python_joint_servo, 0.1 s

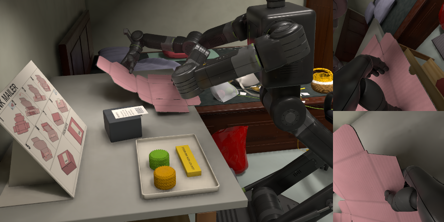R joints 66 31 -10 32 75 -98 18, 592 -317 880, -37 86 -35, 81 12 -58, 0, tips 17 55 119, 20 68 124, 4 64 124, -12 62 121, -27 68 109. L joints 71 -9 -91 95 33 -67 22, 354 -243 816, 35 4 -94, -18 98 -3, 84, tips 12 4 124, 19 -95 125, 4 -96 125, -12 -97 122, -28 -97 106. Torso joints 238. Base. Camera 354 1215 1333, 5 -92 -40, -100 -4 -3
right.servo_j([1.150, 0.538, -0.174, 0.565, 1.311, -1.713, 0.316])
right.gripper.move(0.000)
right.move_thumb(0.017, 0.055, 0.119)
right.move_index(0.020, 0.068, 0.124)
right.move_middle(0.004, 0.064, 0.124)
right.move_ring(-0.012, 0.062, 0.121)
right.move_little(-0.027, 0.068, 0.109)
left.servo_j([1.241, -0.151, -1.581, 1.661, 0.577, -1.168, 0.389])
left.gripper.move(0.084)
left.move_thumb(0.012, 0.004, 0.124)
left.move_index(0.019, -0.095, 0.125)
left.move_middle(0.004, -0.096, 0.125)
left.move_ring(-0.012, -0.097, 0.122)
left.move_little(-0.028, -0.097, 0.106)
torso.move(0.238)
base.move(0.000, 0.000, 0.000)

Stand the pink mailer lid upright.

right.servo_j([1.065, 0.577, -0.148, 0.745, 1.333, -1.739, 0.347])
right.move_thumb(0.019, 0.073, 0.107)
right.move_index(0.020, 0.052, 0.120)
right.move_middle(0.004, 0.059, 0.122)
right.move_ring(-0.012, 0.062, 0.120)
right.move_little(-0.027, 0.067, 0.109)
left.servo_j([1.235, -0.150, -1.591, 1.645, 0.580, -1.160, 0.381])
left.gripper.move(0.082)
left.move_thumb(0.015, 0.001, 0.124)
left.move_index(0.021, -0.095, 0.125)
left.move_middle(0.004, -0.095, 0.125)
left.move_ring(-0.012, -0.096, 0.122)
left.move_little(-0.028, -0.097, 0.107)
